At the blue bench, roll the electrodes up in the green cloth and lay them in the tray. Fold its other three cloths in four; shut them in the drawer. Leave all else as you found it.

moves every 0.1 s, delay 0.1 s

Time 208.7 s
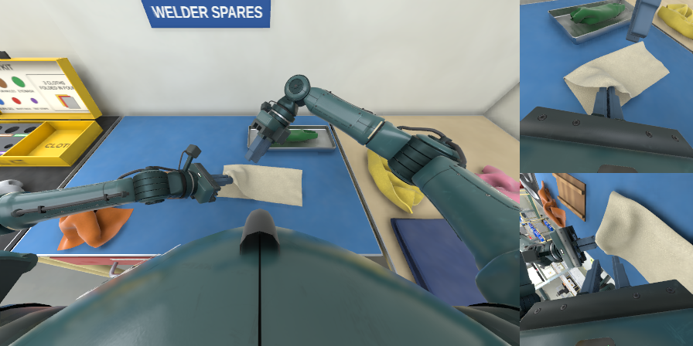C551 R494593335445572457559570541022e579562308 L477609330561560552565500424002e377560270 E500552

R519499502506506487500 L490504492494500507500
R518499502506506487504 L490505493494500507500
R519500502507507487500 L491505493494500507500
R518500502507506488505 L492505493494500507500
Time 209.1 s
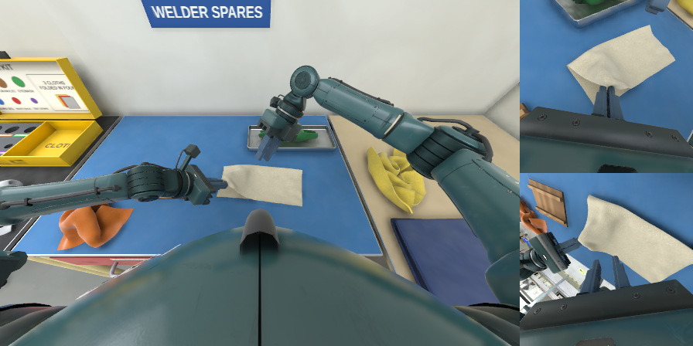C551 R502592336456585469574553541022e585556307 L472611326554570546565500424002e376556271 E500552

R518500502506506488500 L492506494494500507500
R517499502506506487500 L492506495494500508500
R517500501506506487500e505484501 L493506495494500508500
R517500501506506487500 L493506495494500507500e503494508
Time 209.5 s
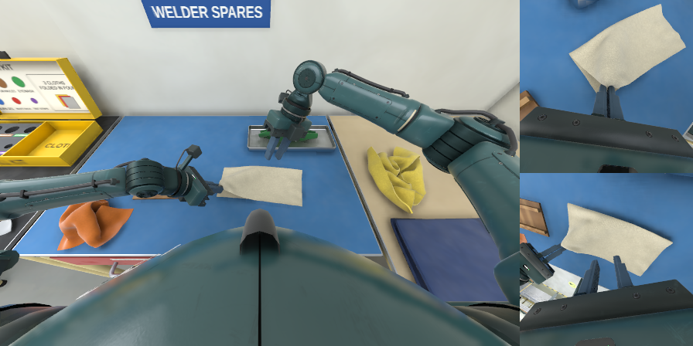C551 R509592337471594482586534537027e588551307 L469613324546580539565500424002e376555272 E500552

R516500501506506487503 L493506496495500506500
R515500501506506487500 L495505497495500506500
R513500500506506489500 L497505497496500504500
R512500500505505490500 L498503498498500503500
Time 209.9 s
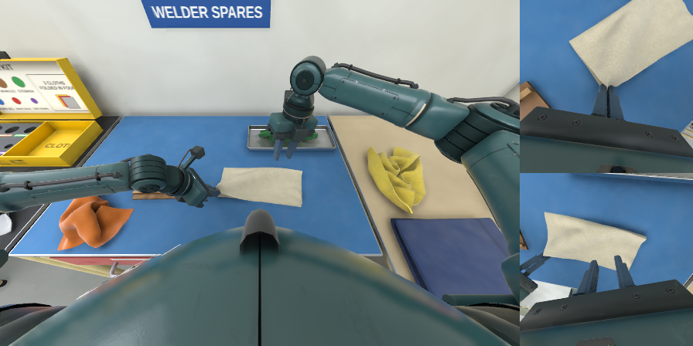C551 R516592337488599493594514531030e590546307 L466616322538587532564500424002e377553275 E500552

R509500500504503492500 L498502499499500502500
R505500500503502495500
hold
hold
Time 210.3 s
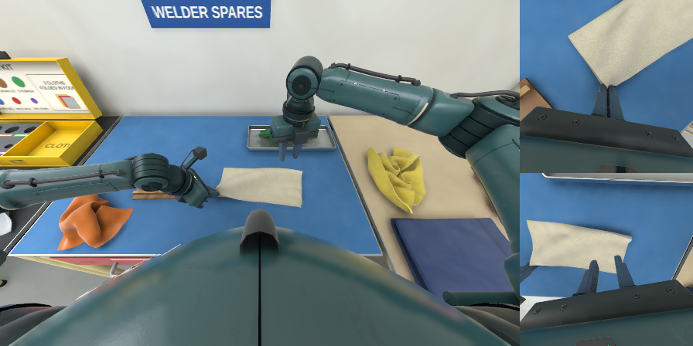C551 R520592337499600500596501526030e590543307 L465617321536588530564500424002e378553276 E500552

hold
R502502499500501500500 L501499501500500500514
R504505498500503499500 L501499501500500500528
R505508497499504500500 L501499501
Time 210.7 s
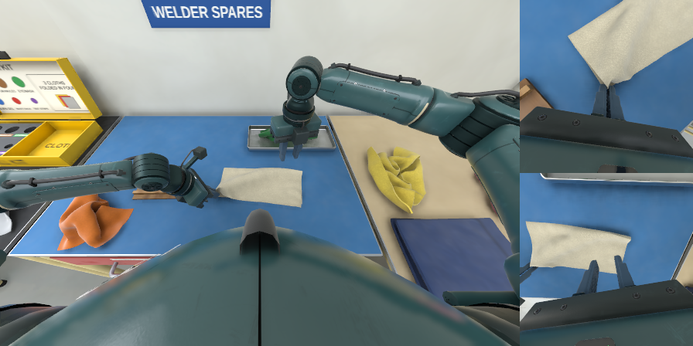C551 R521592337500600500597500526030e590543307 L466616321536588530564500424007e378553276 E500552

R506509496499505500500 L500498500500500500516
R507510495500506500500 L498493498
R508510495500506500500 L495488495
R508510495500506500500 L490483493498500502500
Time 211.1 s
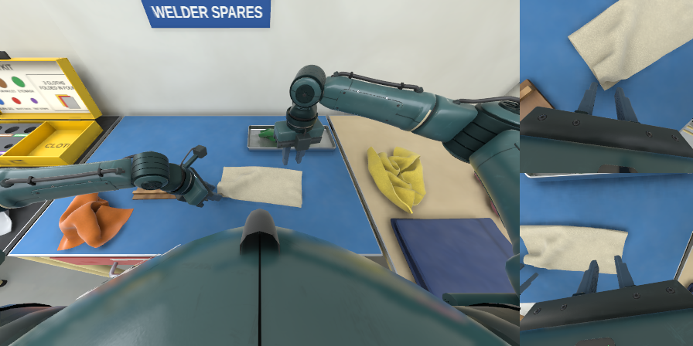C551 R523596336500600500598500518030e592545306 L465615321536588530564500424032e378552276 E500552

R507510495500506500500 L485479491496499505500
R507510495500506500500 L482478491493498507500
R507510495500506500503 L480479492491498509500
R508510496500506500500 L478480492490498511500
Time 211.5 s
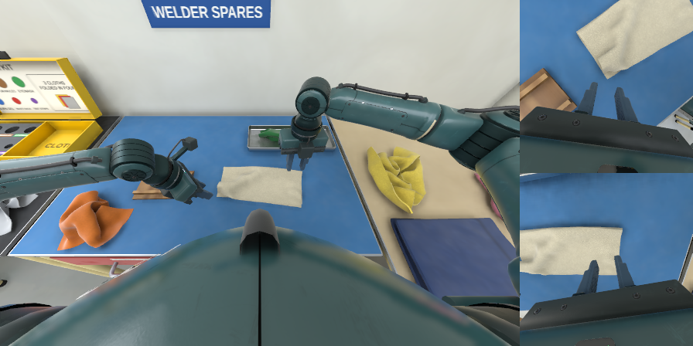C551 R526601334500600500600500510030e596548304 L460607318530592526566500424032e375547273 E500552

R507510496500505500500 L476481493490497511500
R507510495500505500500 L474482493490497511500
R507509495500506500500 L473484494490497511500
R507509496500506500500 L474485496491498510500
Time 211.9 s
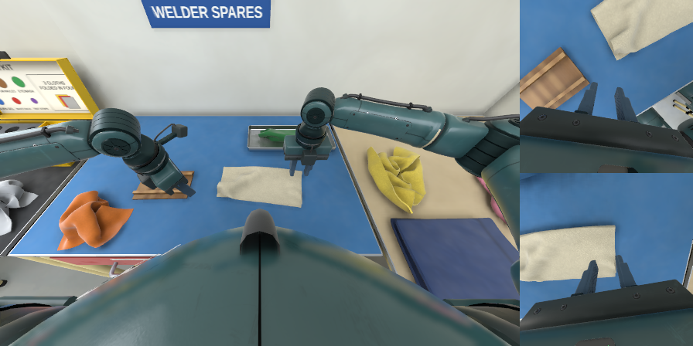C551 R530605332500600500600500501033e599550301 L450598314515598513568499427032e375542273 E500552

R506508497500504500500 L477488497492498508500
R505506497500503500500 L481492498494498507500
R503504498500502500500 L486495499496499505500
L493498499
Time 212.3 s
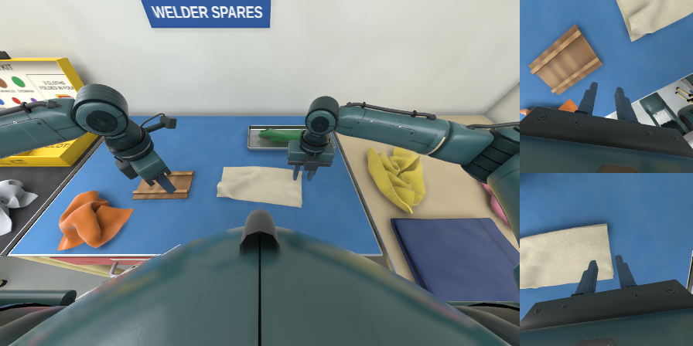C551 R532608330500600500600500495033e601551299 L440593313502600502571500429032e374539273 E500552

hold
L500500500
hold
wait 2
R500503500500501501500
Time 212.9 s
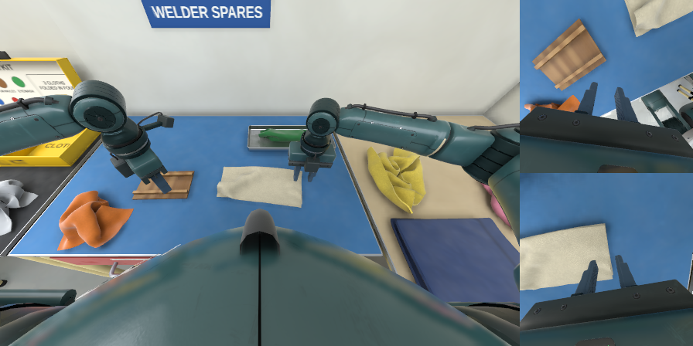C551 R532609330500600500600500494033e601552299 L438592313500600500571500429032e374539273 E500552

R499506499500503502500
R498510498500504504500
R497512498501504505500
R498512499501504505500
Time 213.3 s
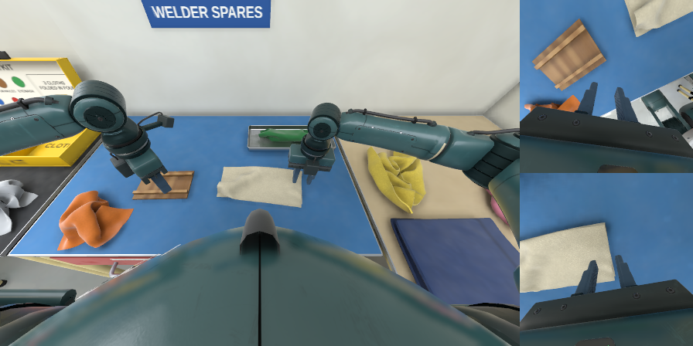C551 R532612330496600500599504489033e602553298 L438592313500600500571500429032e374539273 E500552

R498510499500503504500
R499507499500502503500
R499506499501502502500
hold
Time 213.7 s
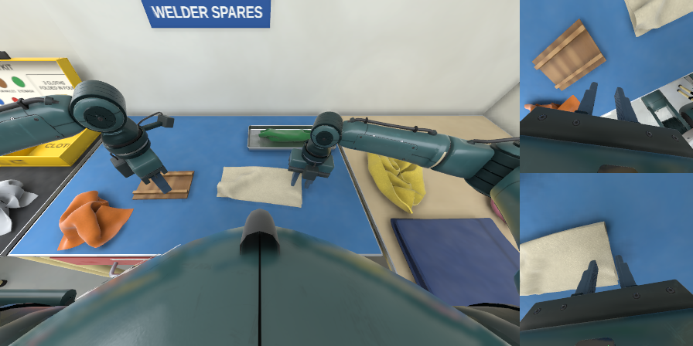C551 R531616329490600501598510485033e604556296 L438592313500600500571500429032e374539273 E500552

hold
hold
R500503500
R500507500
R499509500e499500501
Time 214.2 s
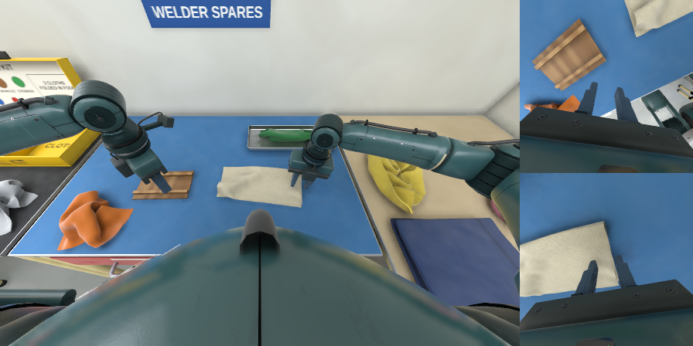C551 R531616329490599502598510485033e605557295 L438592313500600500571500429032e374539273 E500552

R500508500
R500504500
R500502500
hold
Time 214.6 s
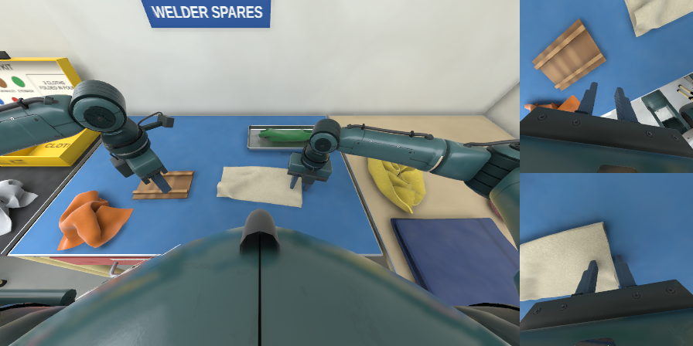C551 R531619329490599502598510485033e604557296 L438592313500600500571500429032e374539273 E500552

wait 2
R500502500500500501493
R499502500
R497501500500500501490
hold
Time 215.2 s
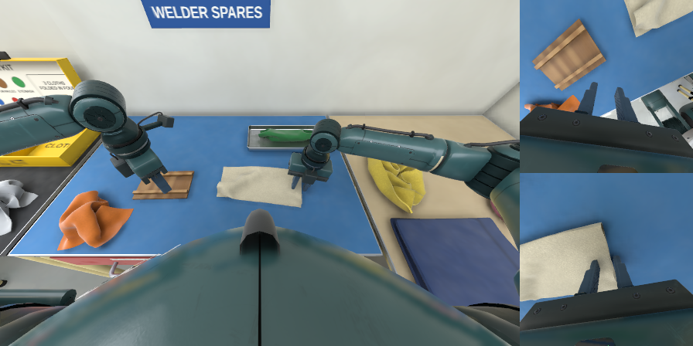C551 R531619329490599502598511485022e604557296 L438592313500600500571500429032e374539273 E500552

R496501501500500500491
R497501501
R498501500500500500497
R498501500
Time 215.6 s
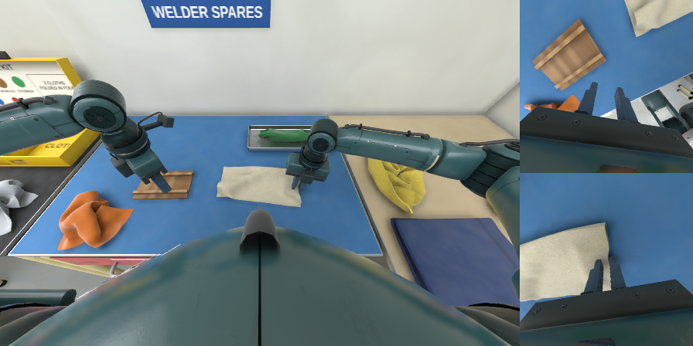C551 R530619329490599502598510484011e603557296 L438592313500600500571500429032e374539273 E500552

R497501500500500500494
R497501501500500500494
R497503501
R497504501
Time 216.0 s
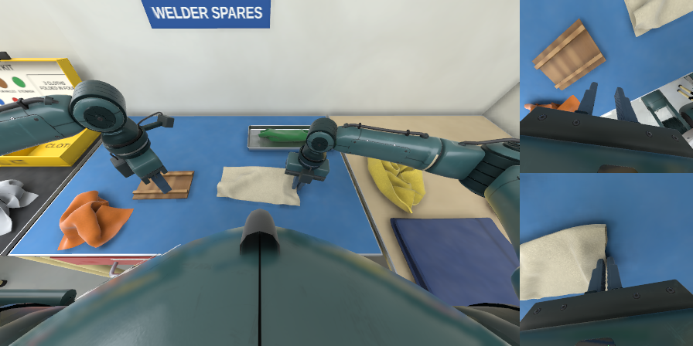C551 R529619329490600502598510484006e603557297 L438592313500600500571500429032e374539273 E500552

R497504501
R497504501
R498504501500500501490
hold
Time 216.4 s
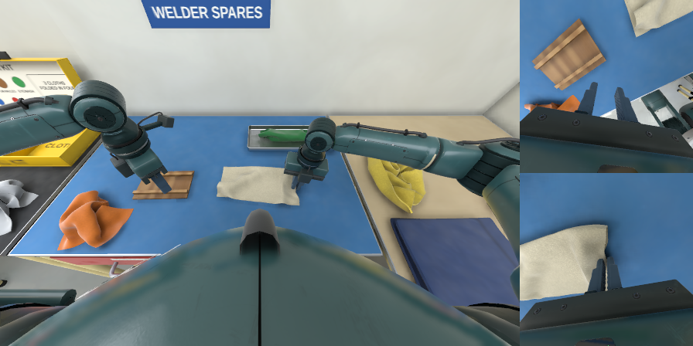C551 R528619329490599502598510484004e602557297 L438592313500600500571500429032e374539273 E500552

hold
R503506502500500499500 L500500501
hold
hold
R502504502500500498500
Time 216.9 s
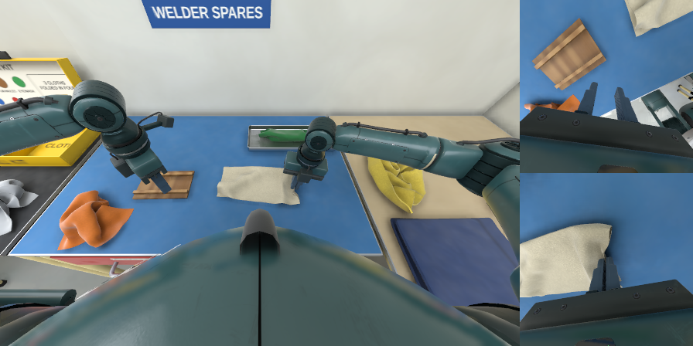C551 R528618329488599501598512485002e602557297 L438592313500600500571500429032e374539273 E500552

R502501502
R501498501500500497500
R500494501500500496500
R498490500500500496500
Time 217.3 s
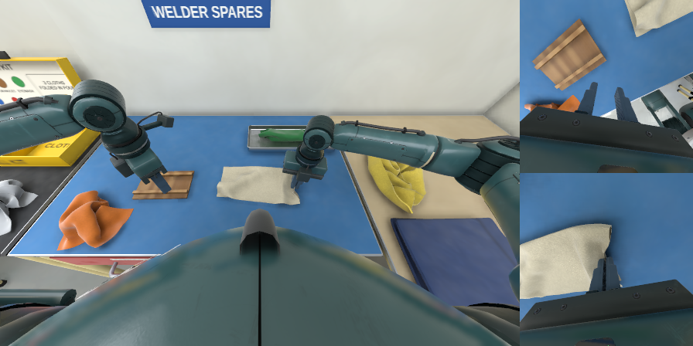C551 R528617329492600501598508485002e601557298 L438592313500600500571500429032e374539273 E500552

R497489500500500497500
R497489500499500497500
R497490500499499497500
R497491500499499497500
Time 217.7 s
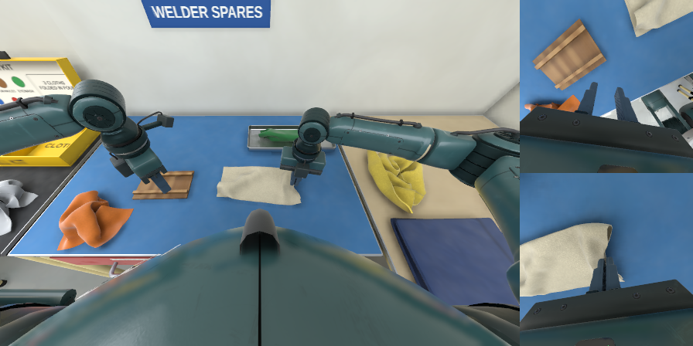C551 R526613329496600500599504485002e599555300 L438592313500600500571500429032e374539273 E500552

R498492500
R499493500500500498500
R499496499
R499498500
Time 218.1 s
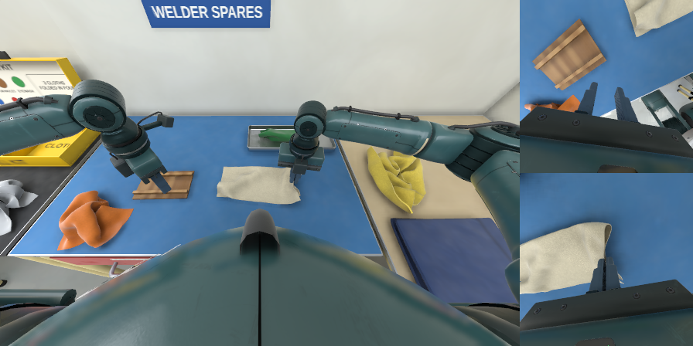C551 R526610329500600500599500485002e596553302 L438592313500600500571500429032e374539273 E500552

hold
R500500500
hold
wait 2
R497496500 L494498496500500500503
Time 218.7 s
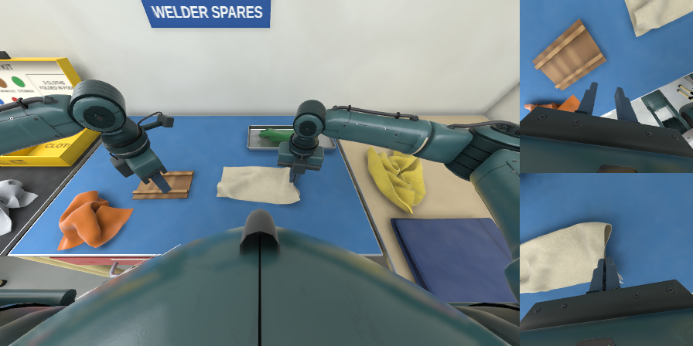C551 R526609329500600500599500486002e596553302 L438592313500600500571500429032e374539273 E500552

R494490501 L487496492500500500505
R490484502 L480494488
R487482502 L475493485500500500503
R485482502 L473492482
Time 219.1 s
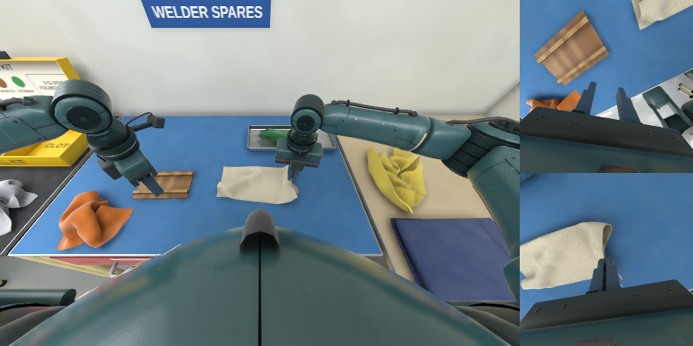C551 R523606330500600500599500486002e594551304 L433591310500600500571500429037e371538267 E500552

R483484502500499500500 L472491482
R482485502 L472491482
R481487502500499500500 L472492483499500501504
R480488503500499500500e481490509 L475492484
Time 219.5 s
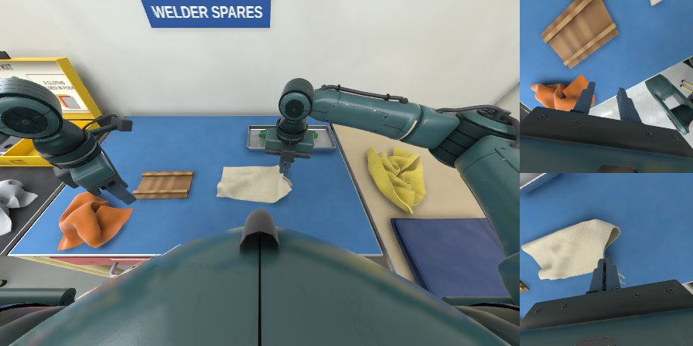C551 R516598330500600500599500486002e588549307 L421587302501600500571500429040e366537250 E500552

R479489503500498500500 L479493486
R478490503 L484495490
R477492503500499500500 L488497493
R477494503500499500500
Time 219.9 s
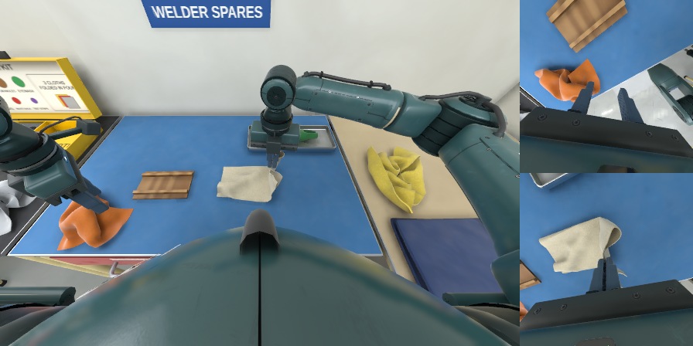C551 R507593332500600500599500488002e579545311 L412584296500600500571500429044e365536238 E500552

R476496502500498500500
R477499503500498499500 L500500500
R477502503500499498500
R477504503500499498500
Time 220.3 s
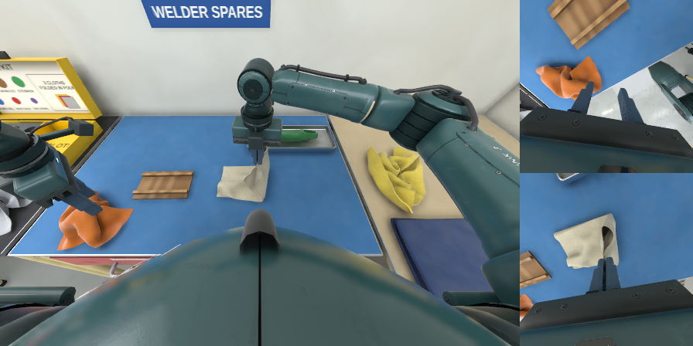C551 R497592333501600499600499490002e569544313 L410584295500600500571500429044e365536236 E500552

R477506503500498497500
R478507503500498497500
R478507503500499498500
R479508502500499498500
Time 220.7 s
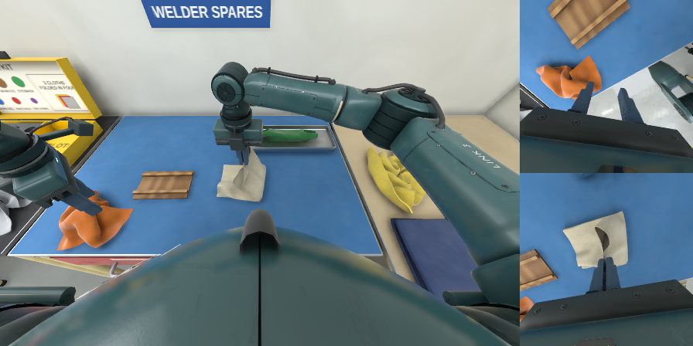C551 R487594334505600499600495493002e557544314 L410584295500600500571500429044e365536236 E500552

R480509502501499497500
R481511502501499497500
R481513502500499497500
R483514502500499497500
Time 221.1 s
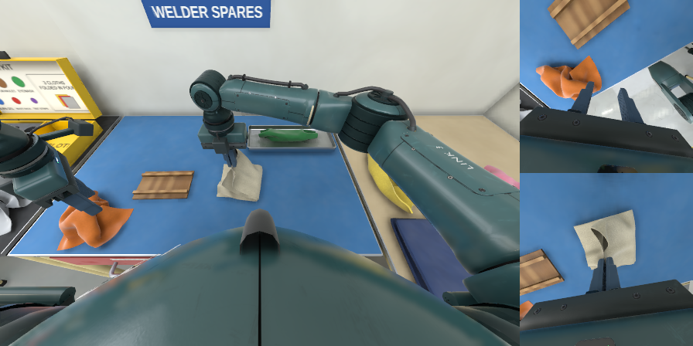C551 R478599335510600499599490494002e543546313 L410584295500600500571500429044e365536236 E500552

R486513502500499497500
R490510501
R494507501500499499500
R497504501
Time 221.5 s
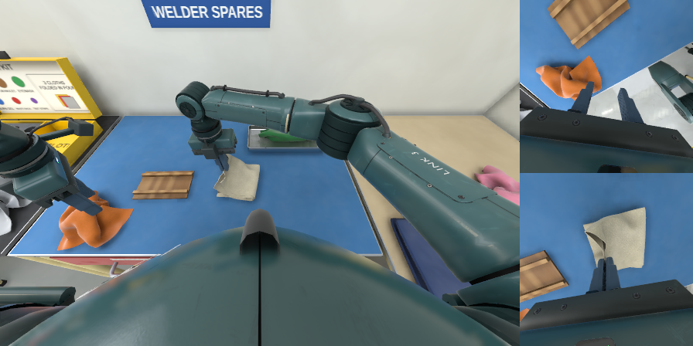C551 R473603335513599499599487495002e536547311 L410584295500600500571500429044e365536236 E500552

R499501500
hold
hold
hold
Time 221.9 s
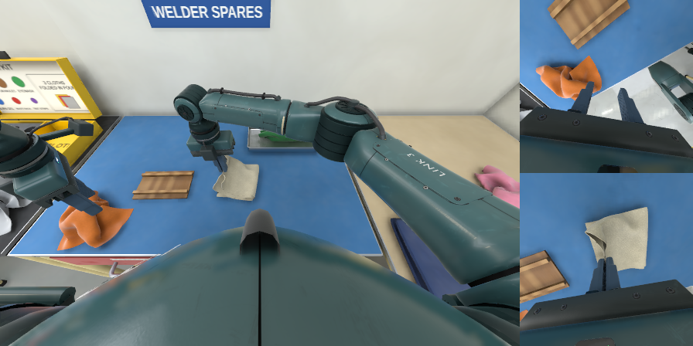C551 R472604336514599499599486495002e535547311 L410584295500600500571500429044e365536236 E500552

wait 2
R499502500500501499500
R497505500500501497500
R495508500500500496500
R495510500499500495500
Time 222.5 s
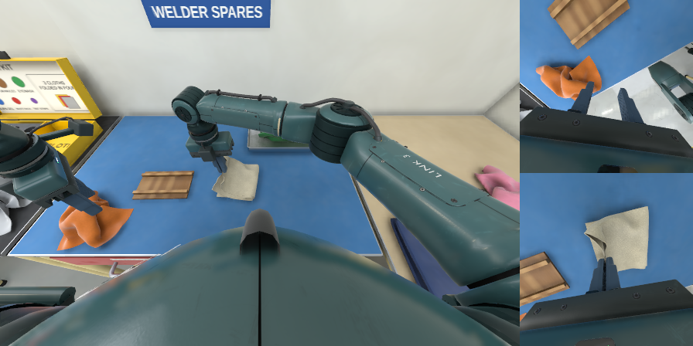C551 R471605336516599499598484494002e533548310 L410584295500600500571500429044e365536236 E500552

R495511500499501495500
R496512500500501495500
R497512500
R497511500500500498500
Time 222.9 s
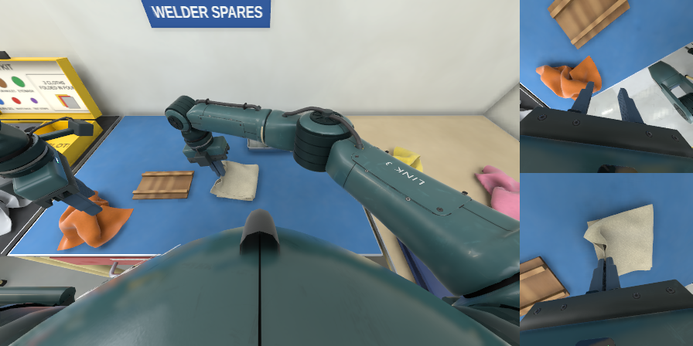C551 R469610336523597498597477494002e526549307 L410584295500600500571500429044e365536236 E500552

R498511501
R498510500
R499507500
R499505500
